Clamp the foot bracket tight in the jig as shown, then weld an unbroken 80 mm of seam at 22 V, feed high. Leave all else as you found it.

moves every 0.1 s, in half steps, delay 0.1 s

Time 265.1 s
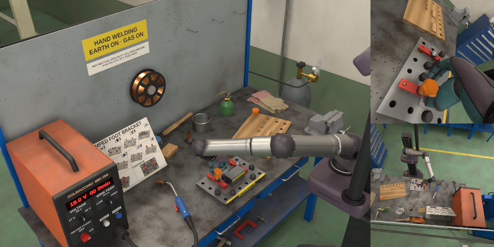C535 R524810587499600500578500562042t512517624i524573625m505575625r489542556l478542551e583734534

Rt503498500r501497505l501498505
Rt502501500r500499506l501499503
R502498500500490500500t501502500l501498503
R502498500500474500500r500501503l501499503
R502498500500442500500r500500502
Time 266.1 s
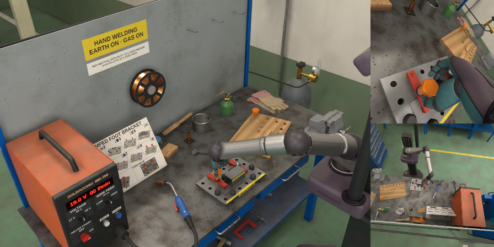C535 R524810587500600499511501599046t515516624i524576625m506577625r490540566l478539559e593722523

R504498500500362502500
R506500500500370502500
R504498500500382502500t500501500
R502496498500400504500
R500494498500414504500
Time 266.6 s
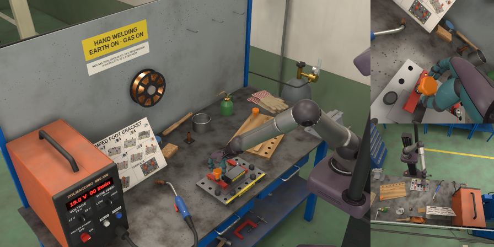C535 R524811588502600500424502565046t515516624i524576625m506577625r490540566l478539559e602700538

R502494498500424504500
R502494500500428502500e529480673
R502492500498430502500
R500492500498430502500e539516680
R500492502498430502500e541532674
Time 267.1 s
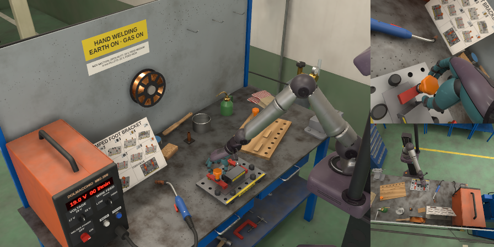C535 R525811587501600501401501515046t515516624i524576625m506577625r490540566l478539559e608692574

R500492502498424502500e541554674
R500494500496408502500e544584686
R500492502496392502500
R500490506496378502500
R500490508496368502500
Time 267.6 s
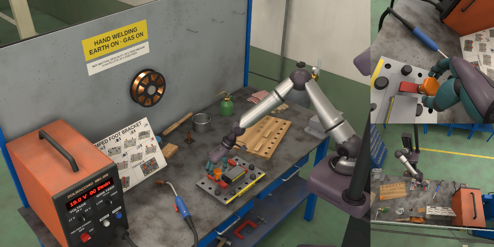C535 R524811586501600501413502450046t515516624i524576625m506577625r490540566l478539559e616704611

R500494508496364502500
R502498506496364500500
R504498504498374500500
R506498502498394498500
R506498502498430498500
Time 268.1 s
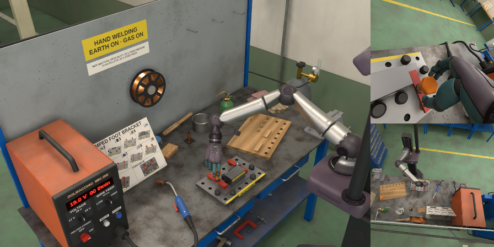C535 R524810587499600501493501400046t515516624i524576625m506577625r490540566l478539559e608731624

hold
hold
Rt500506500i500495500m500494500
R502498500t500512500i500489500m500488500
Rt500511500i500489500m500492500
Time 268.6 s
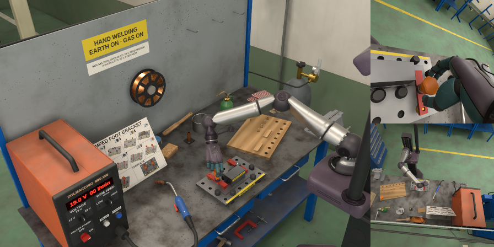C535 R524810587500600499515499401040t515519624i524574625m506575625r490540566l478539559e602737620

Rt500503500i499499500m500498499
Rt501517495i498494498m500492496r500500497l501500498
Rt503530490i498487496m499486494
R502498502500502502500t503532488i498483495m499483493r500500497l501501497
R502498500500516502500t503533488i498481495m499481493r500500497
R502498500502536500500r500500497l501500498
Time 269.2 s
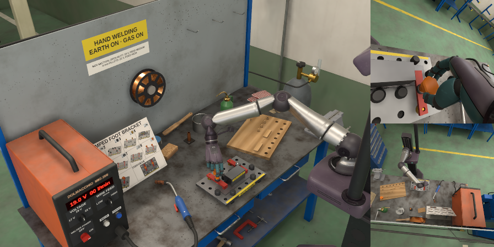C535 R524810587500600499515499401034t516524624i524572625m506573625r490540563l479539557e601737620

R502498500502574500500m500481494r500500497l500500498
R502498500500606500500r500500497l500500498
R502498502500630502500
R502498502500638502500t502533488r500501497l500501498
R502500500500640502500
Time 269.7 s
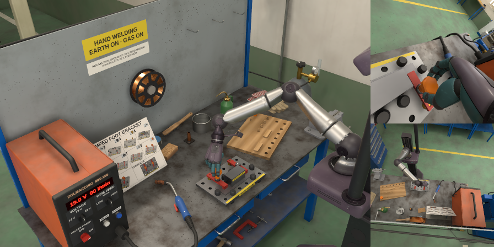C535 R524810587501600500460501408034t516523624i525572625m506572625r490540559l479540554e613726625

R502502502500636502500
R502500502500618502500t501534487m500483494r500501499l500501499
R502500504500598502500
R502500504500584502500
R502500506502576500500r499501499
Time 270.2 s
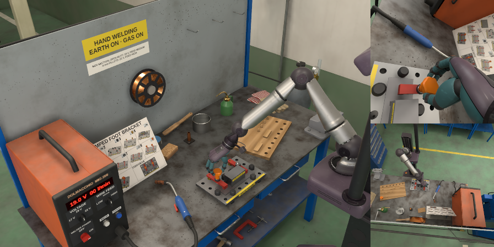C535 R524810586501600499402501478034t515523624i525571625m506572625r490542557l478541552e615699603

R502500506502574500500e458468318
R502500506502572500500
R502500506502570500500
R502500506502574498500e468524315
R502500506504582498500e472544315
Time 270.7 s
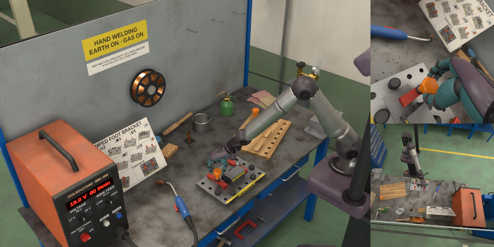C535 R524810586500600498406500533034t515523624i525571625m506572625r489542556l478542551e607692566

R502500506504592498500
R502500506504606498500
R502500506504620498500
R502498506504632498500
R502498506504638498500
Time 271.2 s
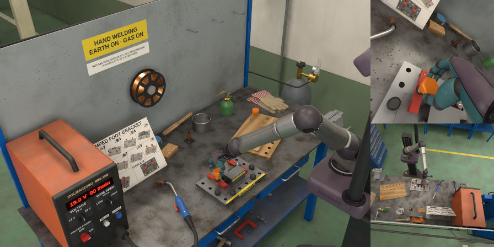C535 R524810587500600498450501586034t515521624i525570625m506571625r489542556l478542551e601705530

R504498504502640498500t503536487i497486496m499486495
R504500504502640496500
R506500504500632496500
R506500504500618496500
R506498502500588496500t507537487m501485495
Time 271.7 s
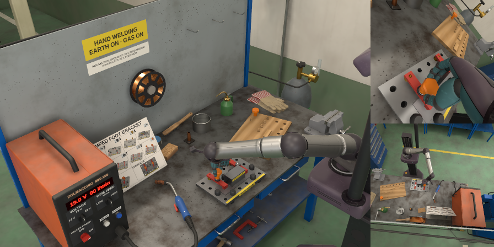C535 R524810587498600500548501588034t513521624i523569625m505571625r489542556l478542551e589727526

R506498502500550496500
hold
hold
hold
hold
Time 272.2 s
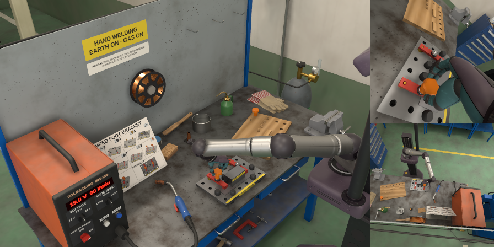C535 R524810587499600500578501562034t513521624i524569625m507571625r489542556l478542551e583734534

Rt504520495i499493498m500492497
Rt499500500i500499500m500499500
Rt500498500i500502500m500502500
Rt500497500i500504500m500504500
Rt502495500i500508500m500507500r500499502l500499501
Rt503496500i500505500m500504500r501497503l500498504
Rt503499500i500503500r500499506l500499503
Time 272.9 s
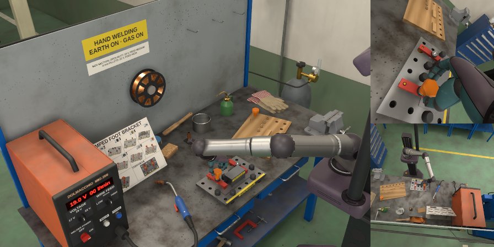C535 R524810588500600500578500562044t512516624i524574625m507576625r490542557l478541552e583734534

Rt501501500r500499504l501498503
R504500498500492500500t500502500r500500503l501498503
R502500500500476500500r500500502l501499503
R502498500500446500500t500501500r500500502
R502498500500410500500r500500502l501500502
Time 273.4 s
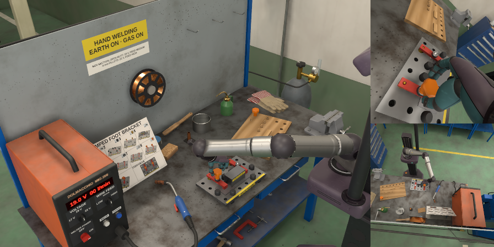C535 R524811587500600500575500566047t515516624i524577625m507578625r490540563l479538557e583734533

R504496498500382500500r500500502
R506496498500366500500r500500502l500500501
R504496500500360502500l500501501
R504498500502360502500
R504498500502362502500
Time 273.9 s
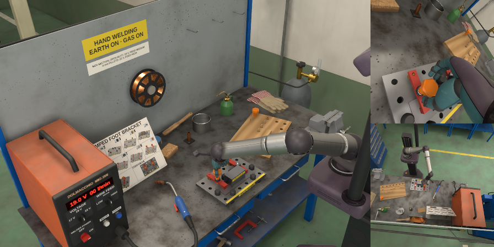C535 R524811587500600499502501600047t515516624i524577625m507578625r490540566l479539559e595718523

R506500500502368502500
R504498498500380502500t500502500
R502496498500398502500t500501500
R500494498500414504500
R502494498500424504500
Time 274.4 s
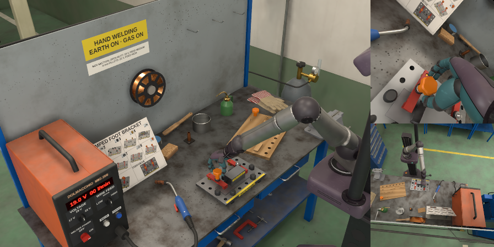C535 R524812587502600500421502561046t515517624i524577625m507578625r490540566l479539560e603697545

R502494500498428502500e529478673
R502492500498430502500
R500492502498430502500
R500492502498428502500
R500492502498424502500e543550680
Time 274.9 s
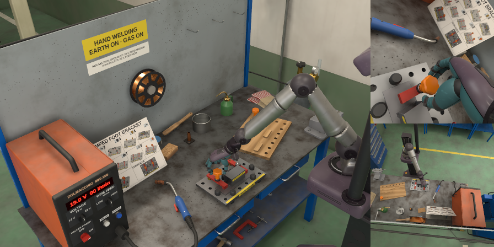C535 R525812587502600501401501511046t515517624i524577625m507578625r490540566l479539560e609693580

R500494500496412502500e544580684
R500492502496398502500
R500490504496382502500
R500490508496370502500
R500492508496364502500
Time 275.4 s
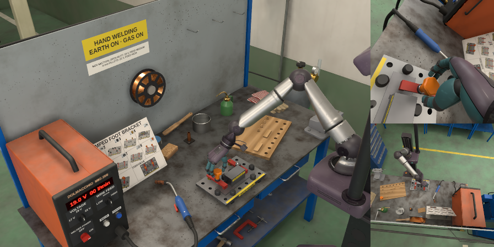C535 R524811586501600501416502445046t515517624i524577625m507578625r490540566l479539560e617709616

R502496506496362502500
R504498504498372500500
R504500502498388500500
R504498502498424498500
R504498502498460498500
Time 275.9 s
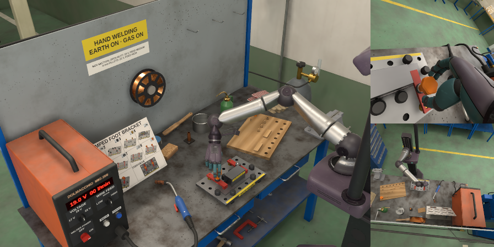C535 R524811587499600501497501400046t515517624i524577625m507578625r490540566l479539560e606734623

hold
Rt500504500i500497500m500496500
Rt500512500i500489500m500488500
Rt500512500i500489500m500488500
Rt500502499i499500500m500499499
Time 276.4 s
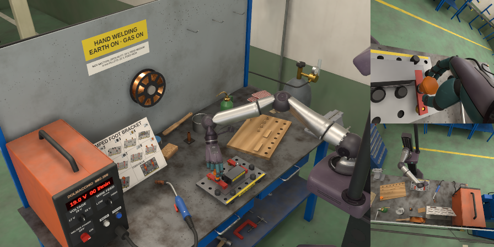C535 R524811587500600500515500401038t515521625i524574625m507574626r490540566l479539560e602737620

Rt501516495i499495498m499494496r500501498l500500498
Rt503529490i498489496m499488494r500500497
Rt503532489i498484496m499484494r500500497l501500497
R502496500500512500500t504532489i498481496m499481494r500500497
R502496500500530500500r500500497l501501497
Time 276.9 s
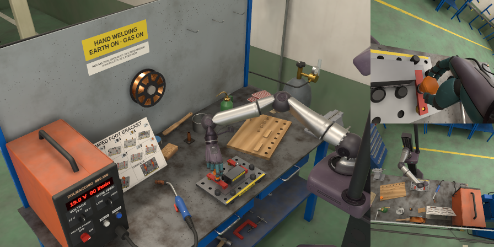C535 R524811587500600500515500401035t515524624i524573625m506574625r490540564l479539557e601738620

R502498500502564500500m500482494r500500497
R502498502502598500500t503533488i498483495r500500497l500500498
R504498502500622502500r500501497l500500498
R504498502500632502500
R502498502500634502500r500501498l500501498
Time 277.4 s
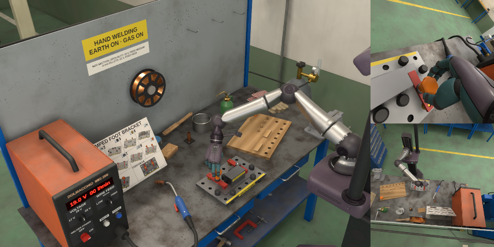C535 R524811587501600501465501406034t516523624i525572625m506572625r490540559l479540554e612728625

R502500500500634500500
R502500502500620502500
R502500502500604502500i497484496r499501499l500501499
R502500504500592502500
R500500506502584502500t508534488r500501499
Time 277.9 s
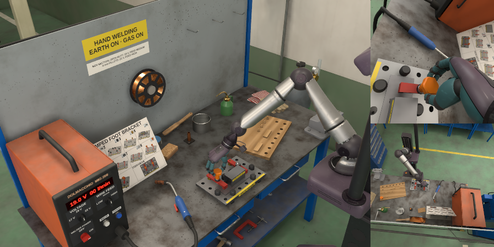C535 R524811586501600500404501471034t511523624i525571625m506572625r490541557l478541552e616701607

R500500506502576502500
R500500508502572500500t511534488r500501499
R502500508502570500500e465496320
R502500508502574500500t513534488e468514315
R502500506502578500500
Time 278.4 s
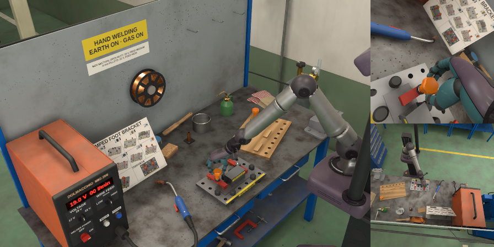C535 R524811587500600499404501527033t509523624i526571625m507572625r490543556l478542551e607692570

R500498502504572500500t515534487i496483495m499485495
R500496498504548500500t515534487m499489496
Ri496482495m500492498
Rt517533488
hold
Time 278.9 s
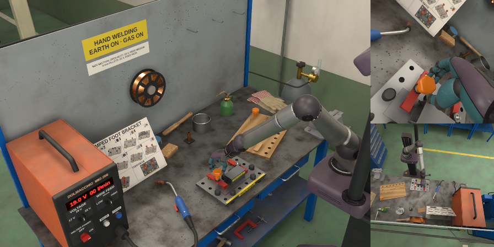C535 R525811588500600499423500564028t508525623i525571625m505565623r490543556l478542551e603697542

hold
R494498492500516500500t518532488m500495498
R494498492500530500500t518531488i498483495
R493498490500528500500
Rt519529489i498484495m500498499
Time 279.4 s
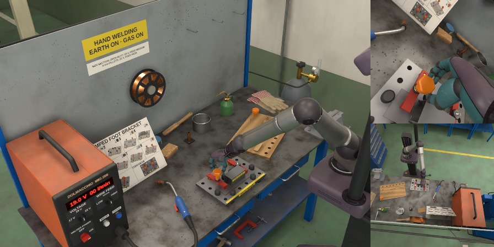C535 R525811589500600500429500570026t509526623i523570625m506564623r490543556l478542551e603699538

hold
Rt521528490
Ri498485496m500499500
hold
Rt511514497i499492498
Rt499500500i501500500m500500499
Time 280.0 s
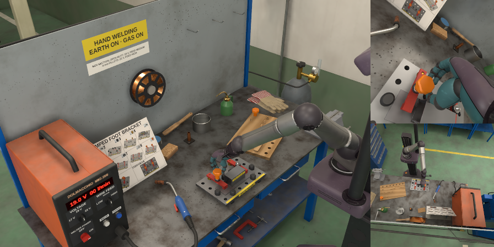C535 R526811589500600500434500575025t509526623i523570625m506563623r490543556l478542551e602701534

Rt500498500i500502500m500502500
Rt502497500i500504500m500505500
Rt506490500i500511500m500511501r500499502l500499501
Rt510491500i501507500m500513501r500497503l501497503
Rt510494501i501502501m500511502r500498506l501498505
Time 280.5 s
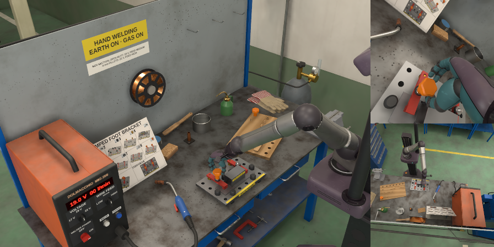C535 R524810587499600500434500575044t509516623i523578625m506572624r490542557l478541552e602701534

Rt505499501m500504501r500499504l500499503
R504488500t501502501l500500502
R504470500i500500499r500500502l500500502
R509456514
R522456541i500501500r500500502
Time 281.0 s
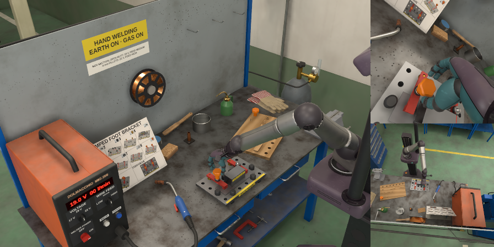C535 R524808587500600500434500575049t515515624i524578625m506579625r490540562l478539557e603700534

R538468574500502500500r500500502l501500502
R549482600500504500500r500500502
R554492613500506500500r500500502l500500502
R556498617500506500500l500500501
R558498619
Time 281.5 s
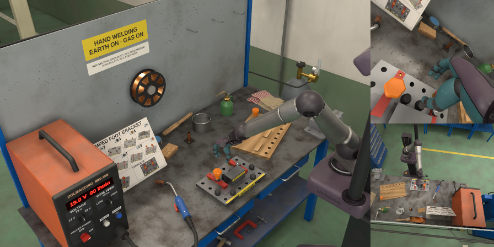C535 R532803605500600500436500577049t515515624i524579625m506579625r490540565l479539559e606694545

R560498619500504500500
R558496621500504500500
R558498619500506500500
R558498619
R558498619500506502500
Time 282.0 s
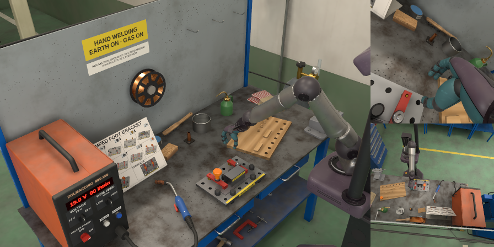C535 R544803631500600500439501579049t515515624i524579625m506579625r490540566l479539559e609690565

R558498621
R558498621500506500500
R558498621500506500500
R558498619
R558498619502504502500
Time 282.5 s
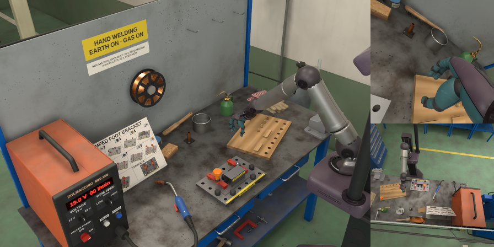C535 R557803657500600499442501581049t515515624i524579625m506579625r490540566l479539559e616690586

R558498619502504502500
R558498619500506500500
R560500619500506500500
R558498621500506500500
R558498619
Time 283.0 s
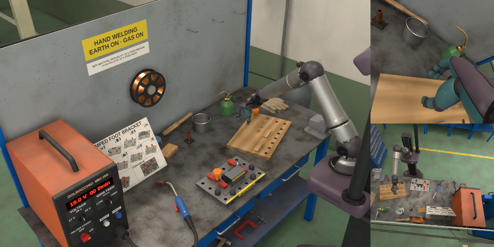C535 R569803683500600500445501583049t515515624i524579625m506579625r490540566l479539559e625694605

R558498619500504502500
R558498619500506502500
R558498619
R556498619502506500500
R558500619
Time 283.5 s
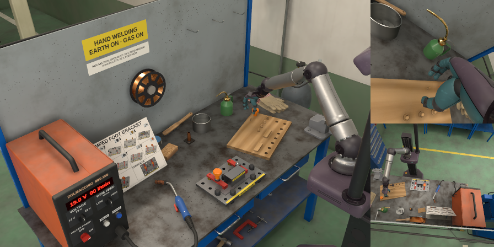C535 R581803710500600499448501585049t515515624i524579625m506579625r490540566l479539559e635703622

R556504617502506500500
R552518605
R543540586500504502500
R531554558
R518556533
